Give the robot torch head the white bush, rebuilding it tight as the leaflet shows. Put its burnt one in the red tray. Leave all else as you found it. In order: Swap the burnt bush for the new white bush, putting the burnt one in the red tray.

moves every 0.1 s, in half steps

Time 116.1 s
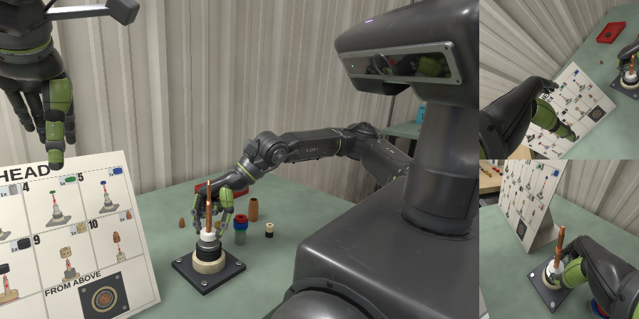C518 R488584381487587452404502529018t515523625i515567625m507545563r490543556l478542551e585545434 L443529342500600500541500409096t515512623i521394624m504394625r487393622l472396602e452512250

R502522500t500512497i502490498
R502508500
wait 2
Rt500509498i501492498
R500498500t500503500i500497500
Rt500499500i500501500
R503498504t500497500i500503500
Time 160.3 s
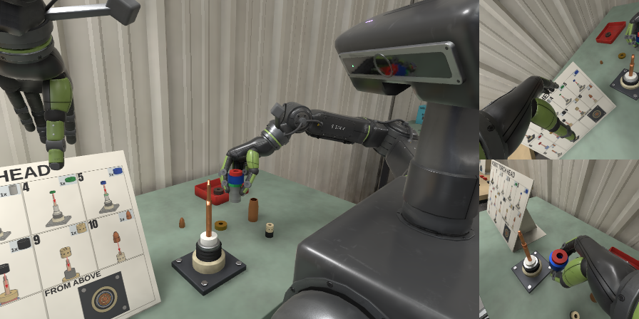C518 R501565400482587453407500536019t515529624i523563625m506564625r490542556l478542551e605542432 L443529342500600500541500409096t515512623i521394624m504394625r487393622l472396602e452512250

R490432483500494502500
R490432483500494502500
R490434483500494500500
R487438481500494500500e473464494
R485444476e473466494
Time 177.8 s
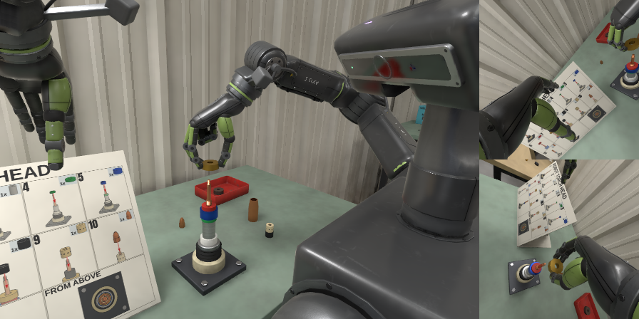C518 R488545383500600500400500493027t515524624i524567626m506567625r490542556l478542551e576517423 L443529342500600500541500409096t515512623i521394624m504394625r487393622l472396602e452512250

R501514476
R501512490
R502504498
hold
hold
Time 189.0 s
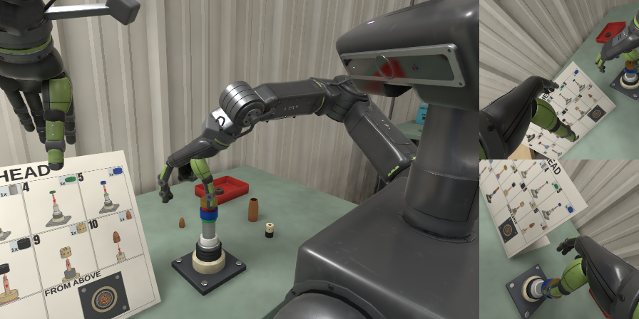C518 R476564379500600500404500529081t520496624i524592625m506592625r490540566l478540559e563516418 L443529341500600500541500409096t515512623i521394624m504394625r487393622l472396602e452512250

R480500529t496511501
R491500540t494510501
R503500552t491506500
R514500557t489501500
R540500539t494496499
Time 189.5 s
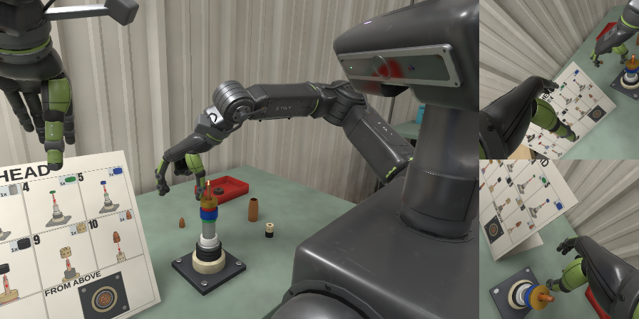C518 R473564388500600500404500529068t516509625i524592625m506592625r490540566l478540559e565519421 L443529342500600500541500409096t515512623i521394624m504394625r487393622l472396602e452512250

R562498512t500494500
R563496475t502494500e543486504
R550496453e523478493
R527498464
hold
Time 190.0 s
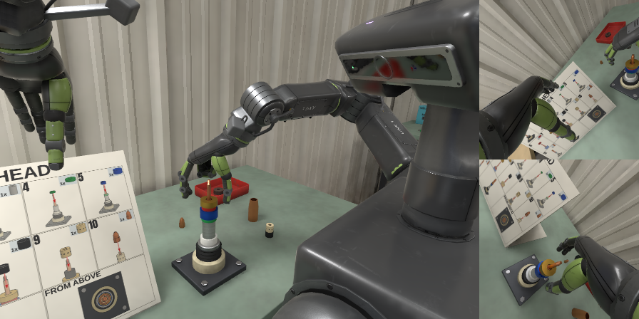C518 R486564385499600500404499529075t515502625i524592625m506592625r490540566l478540559e574516422 L443529342500600500541500409096t515512623i521394624m504394625r487393622l472396602e452513250

R502500500
hold
R504498499500498500500t500503500i500495500m500495500
R503498496500484500500
R505498491500470500500t500503500i500495500m500495500
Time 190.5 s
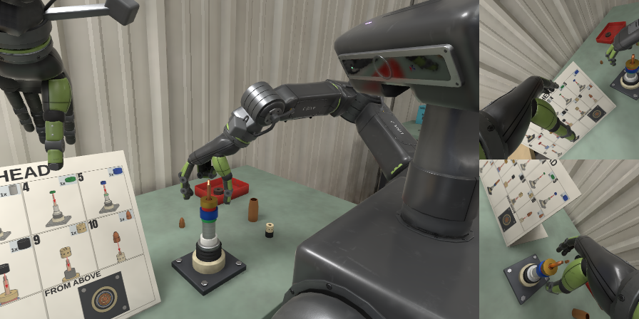C518 R487564384500600500403500524069t515504625i524588625m506588625r490540566l478540559e574517423 L443529342500600500541500409096t515512623i521394624m504394625r487393622l472396602e452513250

R505498491500464500500t500503500i500495500m500495500
R505496491500464500500t500503500i500495500m500495500
R505498491500464500500t500503500i500495500m500495500
R505498489500462500500t500503500i500495500m500495500
R507498489498462500500t500504500i500495500m500495500
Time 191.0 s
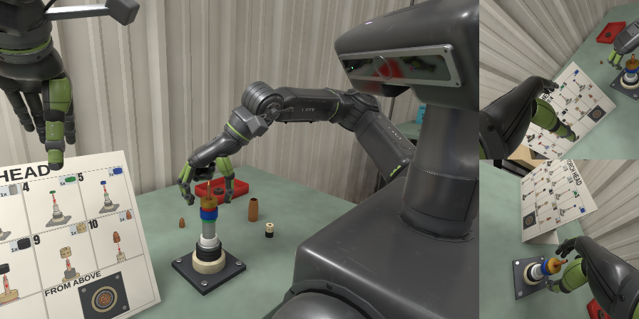C518 R488564381500600501400500490058t515508625i524581625m506581625r490540566l478540559e575524426 L443529342500600500541500409096t515512623i521394624m504394625r487393622l472396602e452513250

R505498491498466500500i500495500m500495500
R503498496500478502500t500504500i500495500m500495500
Rt500504500i500495500m500495500
Rt500504500i500495500m500495500
Rt500505500i500495500m500495500
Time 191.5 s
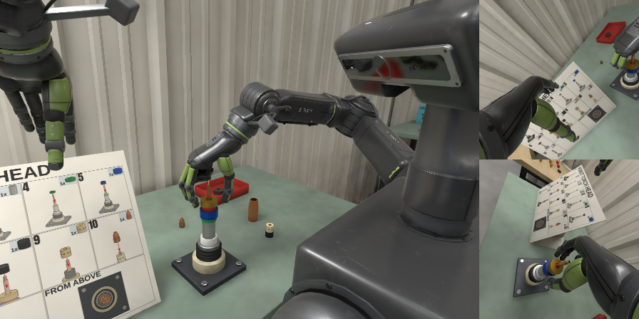C518 R488564380499600500404500473045t515513625i524573625m506573625r490540566l478540559e575527428 L443529342500600500541500409096t515512623i521394624m504394625r487393622l472396602e452513250

Rt500505500i500495500m500495500
Rt500505500i500495500m500495500
Rt500505500i500495500m500495500
Rt500506500i500494500m500495500
Rt500506500i499500500m500501500
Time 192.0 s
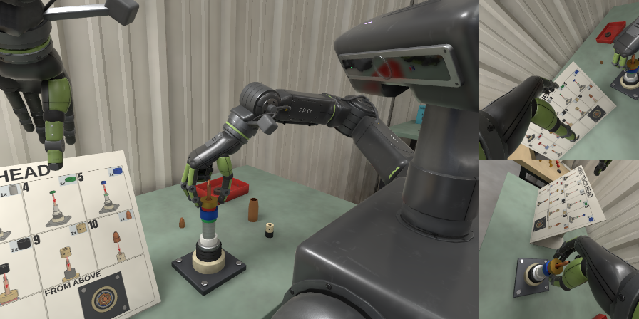C518 R488564380499600500404499474032t515521625i524567626m506567626r490540566l478540559e575527428 L443529342500600500541500409096t515512623i521394624m504394625r487393622l472396602e452513250

Rt500506500m500501500
Rt500507499i499495499m500496499
Rt502517495i499487497m500489496r500500498l501500498
Rt503527491i498481495m500483494r500500497
Rt503530489i498481494m499483493l501500497
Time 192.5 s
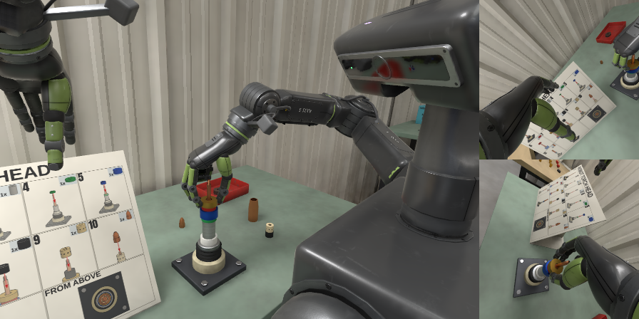C518 R488564380499600500404499474027t515524624i524566626m506565625r490540564l479540557e575527428 L443529342500600500541500409096t515512623i521394624m504394625r487393622l472396602e452513250

Rt503531489i497481494r500500497
Rr500500497l500500498
Rl500500498
R504498499500502500500r500500497l500500498
R504498499500514500500e503482494
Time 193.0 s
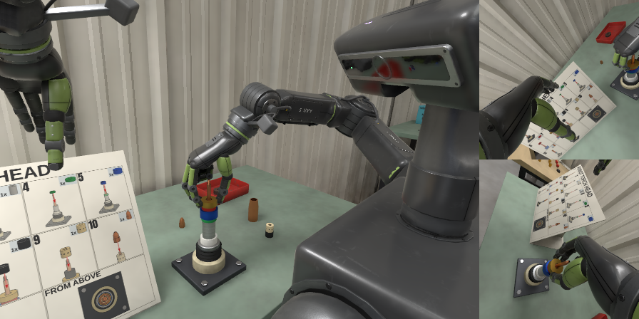C518 R488564380499600500403499475026t514525624i524566626m505565625r490540560l479540554e575527428 L443529342500600500541500409096t515512623i521394624m504394625r487393622l472396602e452513250

R504498499500528500500i497481493r500501497l500501498
R504498499500536500500
R504496499500538500500
R502496502500538500500m501485494r500501498l500501498
R502496502500538500500
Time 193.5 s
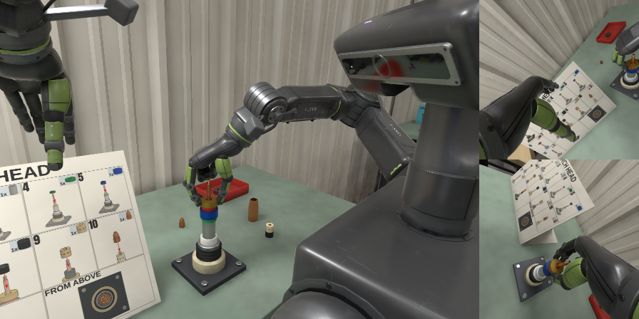C518 R488564380500600500400500505025t511525624i524565626m505565625r490541557l478541552e575520424 L443529342500600500541500409096t515512623i521394624m504394625r487393622l472396602e452512250

R504496501500538500500t508531489
R504496501500538500500r499501499e489466477
R504496501500538500500
R504496499500538500500
R504496499500538500500
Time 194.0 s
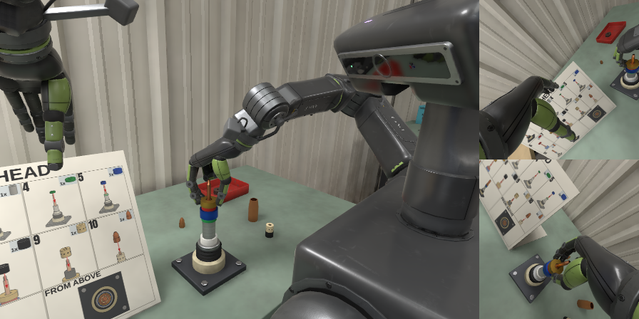C518 R488564380499600500409500542025t511525624i524565626m506566625r490542556l478542551e572513419 L443529342500600500541500409096t515512623i521394624m504394625r487393622l472396602e452512250

R504496499500536500500t510531489i497482494m499484493r500501500
R504496501500528498500
R504496501500520498500t512531489
R504496499500516500500
R504496499502514500500
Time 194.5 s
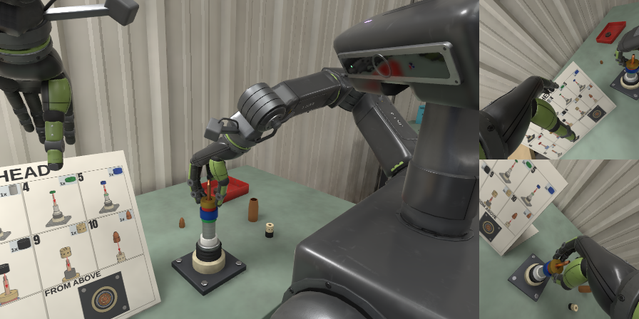C518 R488564380500600500420500559025t510525624i525564626m506565625r490543556l478542551e568508415 L443529342500600500541500409096t515512623i521394624m504394625r487393622l472396602e452512250

R504496499500514500500t514531489
R504496499500514500500
R504496499500514500500e494486485
R504496499500514500500
R504496499500514500500t515531488m499484493
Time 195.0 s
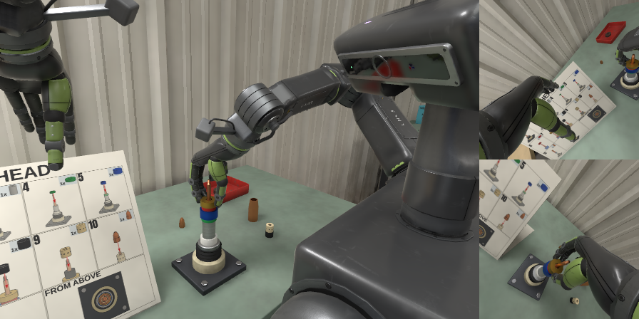C518 R488564380499600500427499568025t510525624i525565626m506565625r490543556l478542551e567506412 L443529342500600500541500409096t515512623i521394624m504394625r487393622l472396602e452512250

R502496500500514498500
R502496500500514498500
R502498500500500500500
Rt516531488i496481493
hold
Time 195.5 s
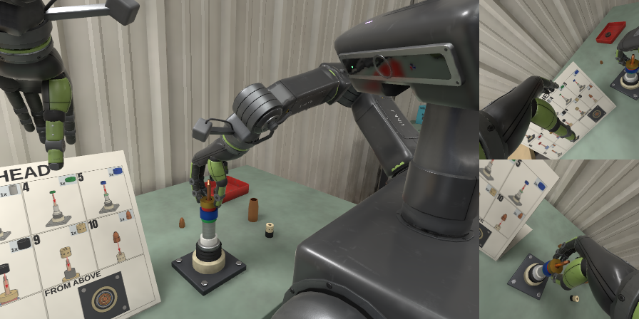C518 R488564381500600500429500570025t512525624i525565626m505564625r490543556l478542551e566506412 L443529342500600500541500409096t515512623i521394624m504394625r487393622l472396602e452512250

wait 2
Rt515531489i496482493m500486494
Rt508515497i498491498m500493498
R502496500t500499500i501500500m500501500
Rt500498500i500502500m500502500
R502494498t500496500i500504500m500504500
R504478499t502491499i500512499m500511499r500498502l500499502
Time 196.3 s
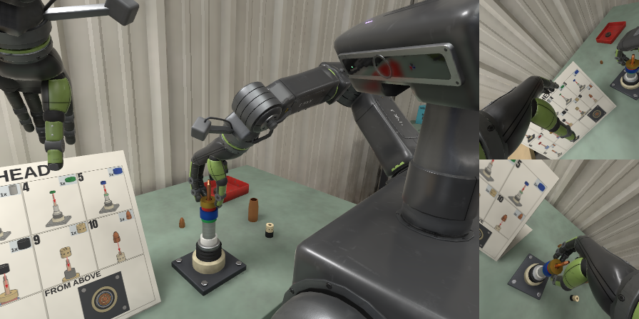C518 R488563380500600500429500570032t511521624i525568626m506568626r490543556l478541551e566505411 L443529342500600500541500409096t515512623i521394624m504394625r487393622l472396602e452512250

R504458501t503488499i499514499m500515499r500497504l500499503
R502440502t503493500i499510500m500511500r500498507l501498506
R502432502t502498501i499504500m501504500l500500504
R509436507t501502501r500500504l500500502
R518448516i500499500r500500502l500500502
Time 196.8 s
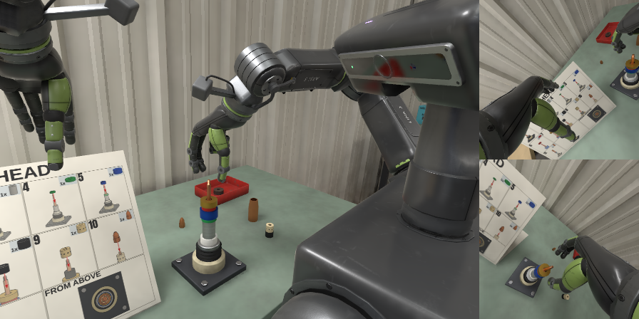C518 R489548381500600500429500570052t515513624i524580625m506580625r490540563l478540556e569502409 L443529342500600500541500409096t515512623i521394624m504394625r487393622l472396602e452512250

R537472533r500500502
R553496549r500500502e564512528
R562524556500496500500l501500502
R562546554500492500500
R557566551500490500500
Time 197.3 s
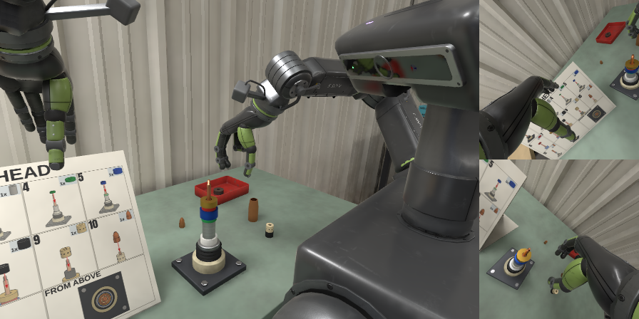C518 R503553394500600500426500568051t515514624i524579625m507580625r490540566l479540559e585507418 L443529342500600500541500409096t515512623i521394624m504394625r487393622l472396602e452512250

R553576549500488500500l500499501
R553578547500486500500
R553578547500486500500e572564527
R553578547500488500500
R552578545500488498500
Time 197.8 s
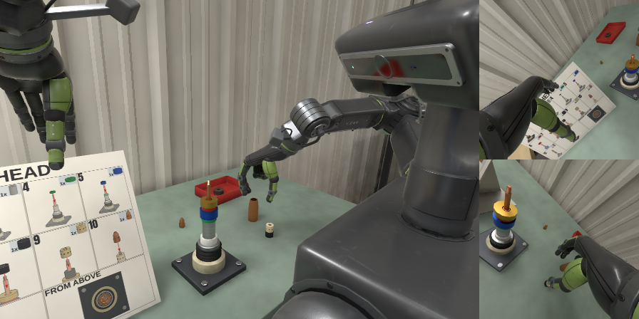C518 R517574407500600500419500558051t515514624i524579626m507580625r490540566l478539560e604525427 L443529342500600500541500409096t515512623i521394624m504394625r487393622l472396602e452512250

R550576544500488498500
R544570541500490500500
R530560526502492500500
R516546512
R506524503
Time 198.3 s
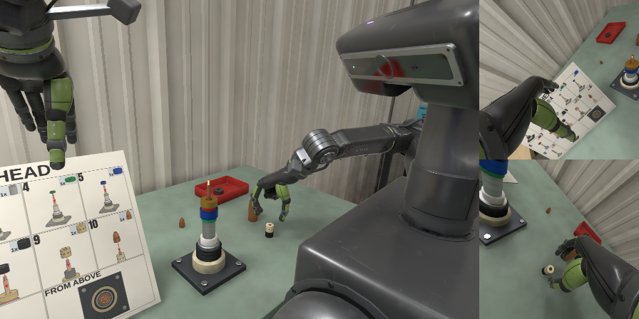C518 R525590415500600501415500552051t515514624i524579625m507580625r490540566l478539560e618540428 L443529342500600500541500409096t515512623i521394624m504394625r487393622l472396602e452512250

hold
hold
R500498500
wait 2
R498498500
hold
R498500500
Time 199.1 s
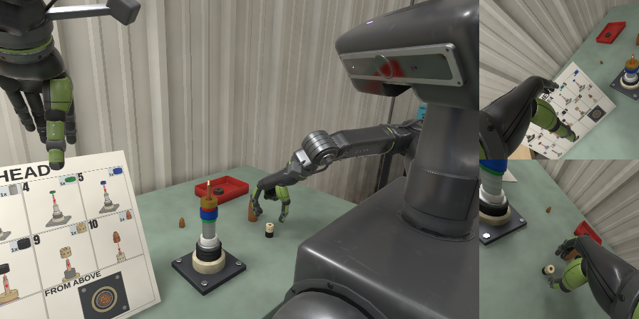C518 R524590415500600501415500552051t515514624i524579625m507580625r490540566l478539560e618540428 L443529342500600500541500409096t515512623i521394624m504394625r487393622l472396602e452512250

hold
hold
hold
R502514500t500505500i500495500m500495500
R504530501
R504542501t500505500i500495500e502512502
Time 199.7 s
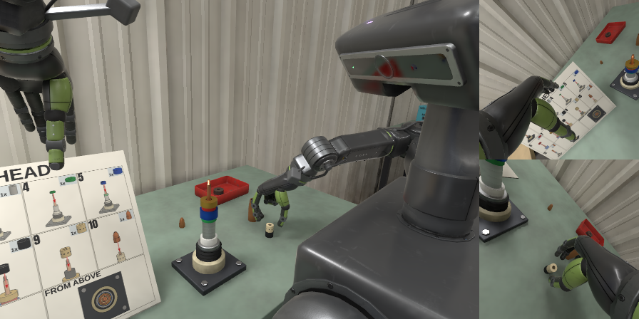C518 R525595415500600501415500552042t515518625i524575626m507575625r490540566l478539560e618542428 L443529342500600500541500409096t515512623i521394624m504394625r487393622l472396602e452512250

R502544500t500504500i500494500m500496500e503510504
R502538498t500504500i500494500m500496500
R502528498t500504500i500494500m500496500
R500516500t500505500i500494500m500496500
Rt500505500i500494500m500496500
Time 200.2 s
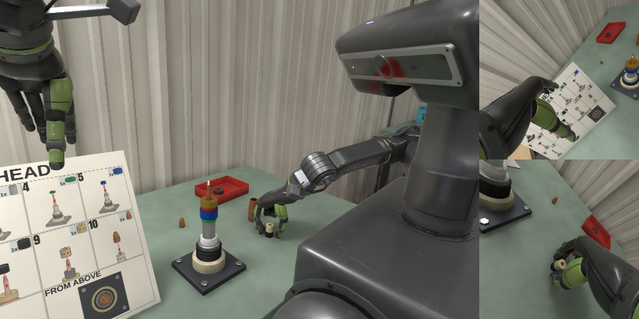C518 R525603415500600501415500552029t515524625i524566626m507570625r490540566l478539560e618544429 L443529342500600500541500409096t515512623i521394624m504394625r487393622l472396602e452512250

Rt500505500i500494500m500496501
Rt500505500i500494500m500496501
Rt500505500i500494500m500495500
Rt500505500i500494500m500494500
Rt500505500i500494500m500494500
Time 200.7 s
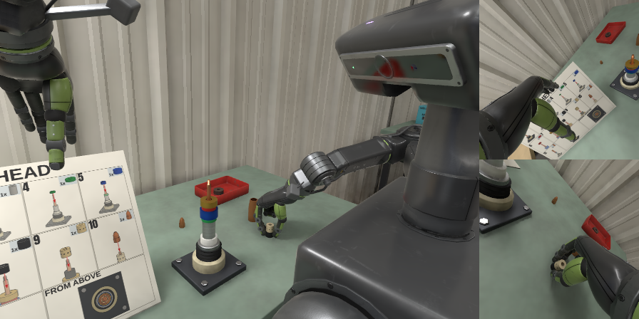C518 R525603415500600501415500552016t515530625i524559626m507563626r490540566l478539560e618544429 L443529342500600500541500409096t515512623i521394624m504394625r487393622l472396602e452512250

Rt500500499i499499500m500494500
Rt500503499i499496499m500499499
Rt501509498i499495498m500498498r500500499l501501499
Rt501514497i499493498m500497498r500500497l501500497
Rm499496498
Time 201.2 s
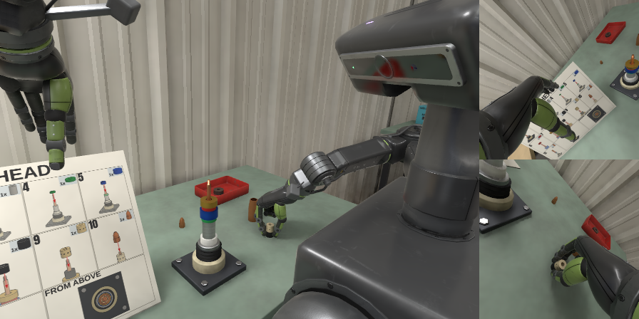C518 R525603415500600501415500552014t514531625i525557626m507561625r490540564l479539558e618544429 L443529342500600500541500409096t515512623i521394624m504394625r487393622l472396602e452512250

R500496500m499495498r500500497l501500497
R500480500t502512497r500500497l501500497
R500460498i498493497
R493440493500498500500r500500497l500500498
R484426486500496500500r500501497l500500498
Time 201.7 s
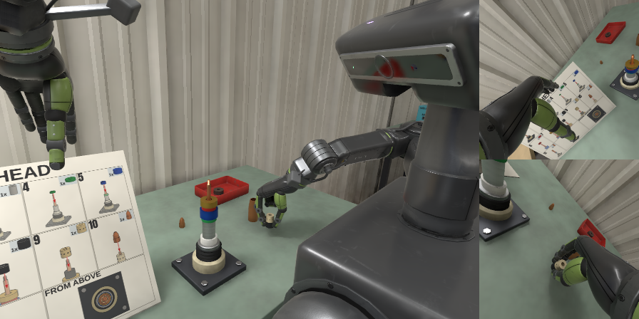C518 R524593414500600501414500552013t514531625i524557626m506561625r490540560l479539554e618542428 L443529342500600500541500409096t515512623i521394624m504394625r487393622l472396602e452512250

R473418475500492500500e472452500
R463416467498488500500r500501498l500501498e459444497
R457416461498488500500
R456418459500488500500r500501498
R456416459500488500500
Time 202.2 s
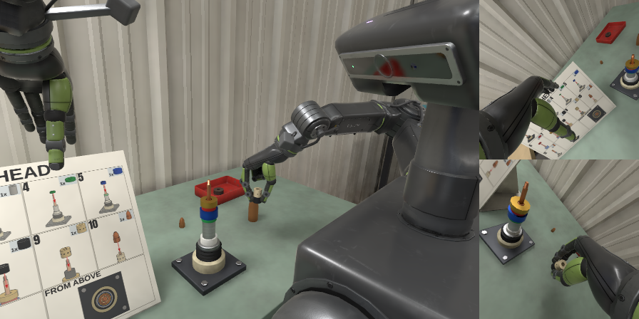C518 R514571404500600500409500542013t514531625i524557626m506561625r490541557l479540552e607528428 L443529342500600500541500409096t515512623i521394624m504394625r487393622l472396602e452512250

R456416459500488500500l500501499
R458416459500488500500r499501499
R458418459500488500500e453450480
R456424459500488502500e452452476
R454432458500490502500e448458477
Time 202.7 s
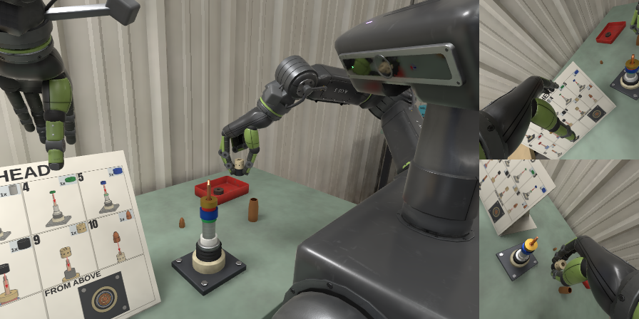C518 R502550393500600501405500532013t514531625i524557626m506561625r490542556l478541551e593515423 L443529342500600500541500409096t515512623i521394624m504394625r487393622l472396602e452512250

R451452454498492500500e443464477
R451472454
R454488456
R458498461
R472510471
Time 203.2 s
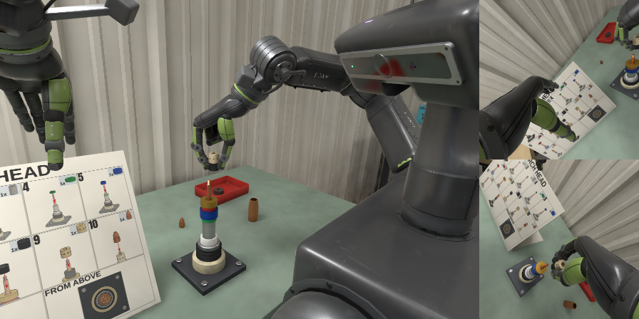C518 R489545381500600500405500530013t514531625i524557626m506561625r490542556l478541551e578507417 L443529342500600500541500409096t515512623i521394624m504394625r487393622l472396602e452512250

R486516484500500502500
R495512495
hold
hold
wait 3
R504498501
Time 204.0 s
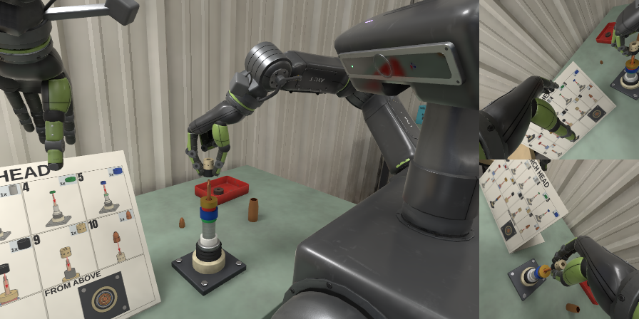C518 R488548380500600500405500530013t514531625i524557626m506561625r490542556l478541551e575507416 L443529342500600500541500409096t515512623i521394624m504394625r487393622l472396602e452512250

hold
R504496501
hold
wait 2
R502500500
R502500498500502500500
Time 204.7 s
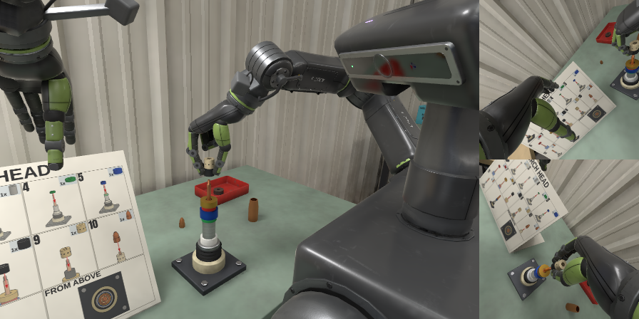C518 R488547380500600500405500530013t514531625i524557626m506561625r490542556l478541551e576507416 L443529342500600500541500409096t515512623i521394624m504394625r487393622l472396602e452512250

R502504498
R502506500
R502508500
R502508500
R502510500
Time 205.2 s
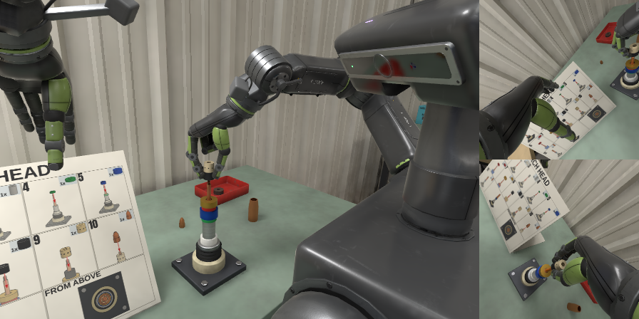C518 R488549380500600500405500531013t514531625i524557626m506561625r490542556l478541551e575507416 L443529342500600500541500409096t515512623i521394624m504394625r487393622l472396602e452512250

R502510502
R502510502
R502510502
R502510500
R504508499e502498498
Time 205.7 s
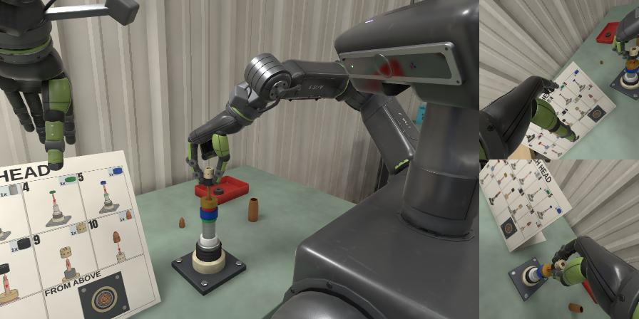C518 R488552380500600500405500531013t514531625i524557626m506561625r490542556l478541551e575509417 L443529342500600500541500409096t515512623i521394624m504394625r487393622l472396602e452512250

R504508499e504498497
R502508502
R502510502
R502510500
R502510500
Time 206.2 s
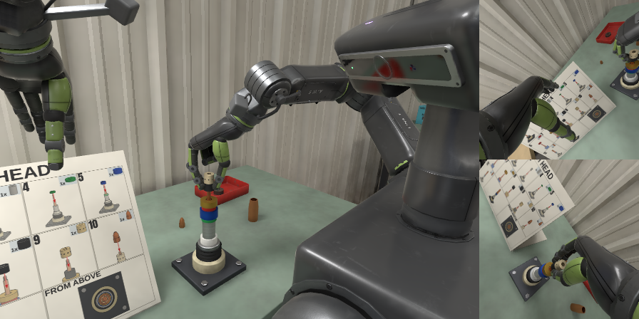C518 R488555380500600500405500531013t514531625i524557626m506561625r490542556l478541551e575509417 L443529342500600500541500409096t515512623i521394624m504394625r487393622l472396602e452513250

R502510500
R502510502
R502508502
R504508499
R504508499
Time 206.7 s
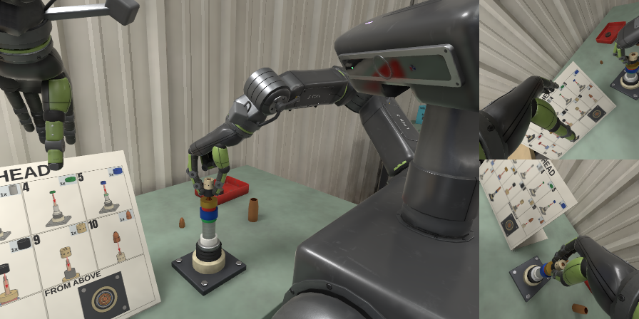C518 R488558380500600500405500531013t514531625i524557626m506561625r490542556l478541551e574510418 L443529342500600500541500409096t515512623i521394624m504394625r487393622l472396602e452512250

R502510500
R502510500t503512496r500501500l500501500
R502508500
R502508500
R502508500498500500500
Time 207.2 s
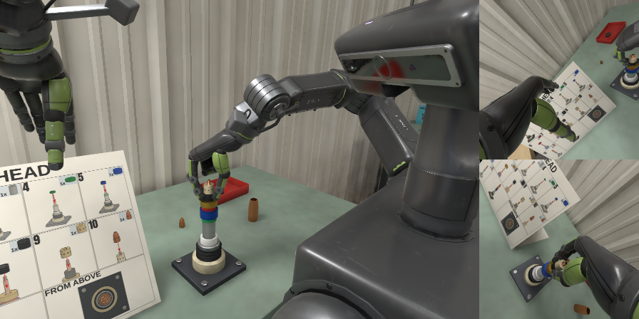C518 R488561380500600500405500531013t514531624i524557626m506561625r490543556l478542551e574511418 L443529342500600500541500409096t515512623i521394624m504394625r487393622l472396602e452512250

Rt503513497i498492498
R502498500500500500500
hold
Ri498492497
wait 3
Rt502508498i499495498m500497499
R504498501t500501500i500499500m500499500
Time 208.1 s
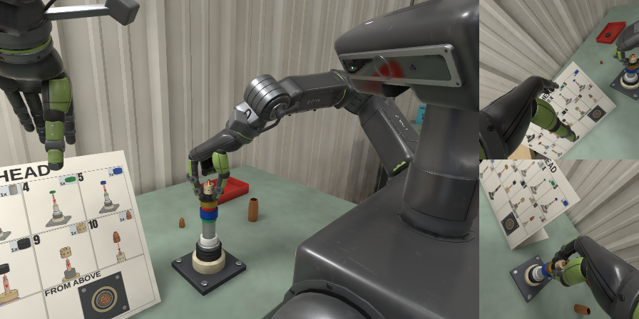C518 R488561379500600500405500531013t514531625i524557626m506561625r490543556l478542551e574511418 L443529342500600500541500409096t515512623i521394624m504394625r487393622l472396602e452513250

Rt500498500i500502500m500502500
R502496500t500496500i500504500m500504500
R502480500t500493499i499511499m500508499r500499501l500499501
R502462502t501487500i499519499m500515500r500500503l500500503
R502444502t501491500i500514499m500510500r500499504l500499504
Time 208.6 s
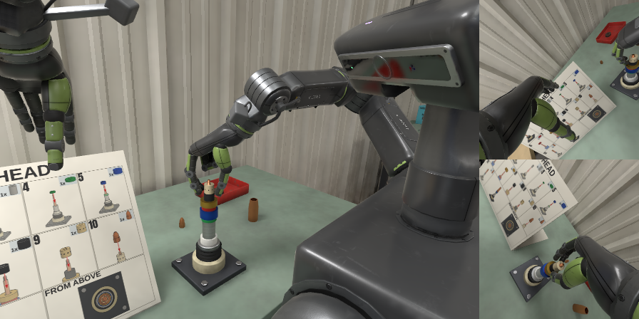C518 R488557379500600500405500531031t514523624i523568626m506570625r490542557l478541552e575510418 L443529342500600500541500409096t515512623i521394624m504394625r487393622l472396602e452513250

R501436504i500507500r500499503l501498506
R496444513r500497504l501498504
R488462528r500498504
R476486550l500500502
R469508567500502498500t500501500r500500502
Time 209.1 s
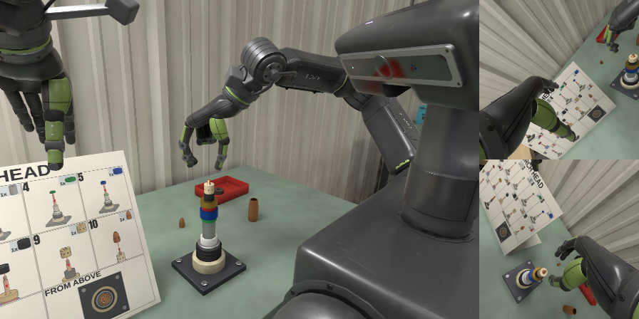C518 R485546385500600500405500531042t515518625i523575626m506575625r490540563l478540558e574509417 L443529342500600500541500409096t515512623i521394624m504394625r487393622l472396602e452512250

R465534571r500500502l501500501e488524516
R467554567500504500500r500500502
R470568563500506502500
R472576560502506502500
R472580560502508502500
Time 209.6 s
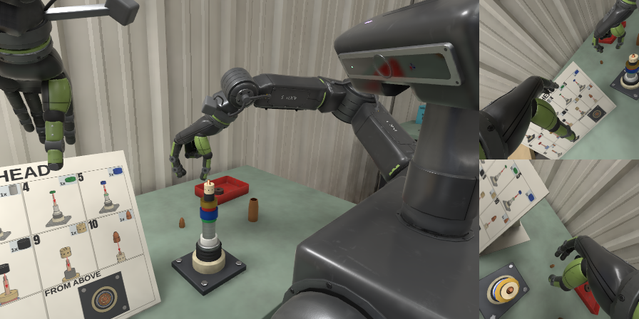C518 R476558401500600500406501534042t515519625i523575626m506575625r490540566l479540559e570518422 L443529342500600500541500409096t515512623i521394624m504394625r487393622l472396602e452512250

R471580558500508502500
R471578558500506500500
R473578558502506500500
R475574554502506502500e479536507
R478570547500504502500
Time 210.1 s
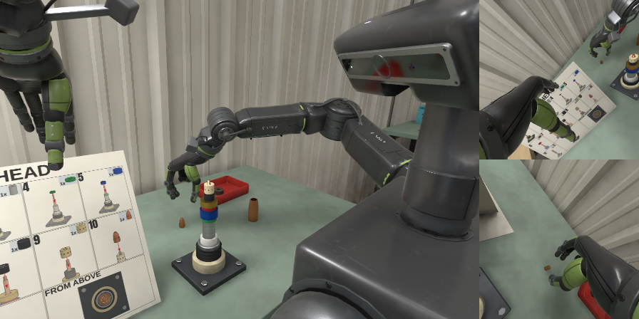C518 R467582418500600500408500540042t515519625i523575626m506575625r490540566l479540559e565529426 L443529342500600500541500409096t515512623i521394624m504394625r487393622l472396602e452513250

R486556532500504502500
R494542515
R499520504
R502504500
hold
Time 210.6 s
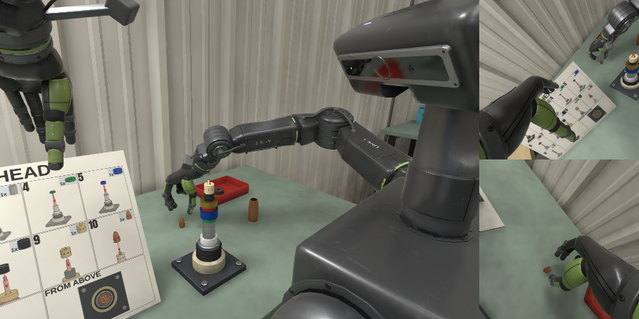C518 R464592423500600500409500542042t515519625i523575626m506575625r490540566l479540559e562534427 L443529342500600500541500409096t515512623i521394624m504394625r487393622l472396602e452513250

hold
R502512500t500505500i500495500m501495500
R502526500
R504538499t500505500i500494500m500495500
R504540497t500505500i500494500m500495500
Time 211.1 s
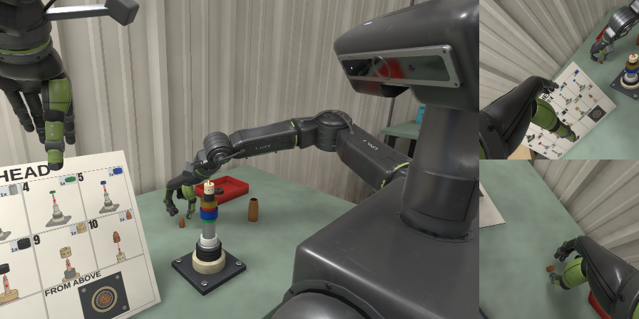C518 R465597423500600500409500542032t515523625i523570626m507571625r490540566l479540559e562537427 L443529342500600500541500409096t515512623i521394624m504394625r487393622l472396602e452513250

R504532497t500504500i500494500m500495500
R502524500t500505500i500494500m500495500
Rt500505500i500494500m500495500
R502502500t500505500i500494500m500495500
Rt500505500i500494500m500495500
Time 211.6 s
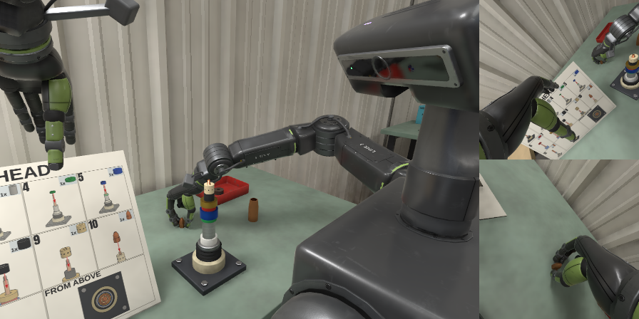C518 R465602423500600500409500542019t515530625i523562626m506564625r490540566l479540559e561539428 L443529342500600500541500409096t515512623i521394624m504394625r487393622l472396602e452513250

Rt500505500i500494500m500495500
Rt500505500i500494500m500495500
Rt500505500i500494500m500495500
Rt500501500i500498500m500495500
Rt500507498i499496498m500498499
